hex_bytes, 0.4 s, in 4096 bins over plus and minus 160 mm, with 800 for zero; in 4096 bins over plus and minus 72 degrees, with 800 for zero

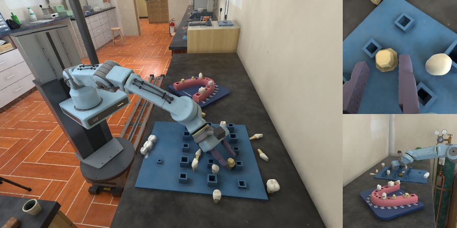R 136 445 331, 56 57 -60, -73 0 -68, 38. Camera 491, -4 61 79, 100 6 0

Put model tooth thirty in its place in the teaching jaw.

8027DE847800800800776
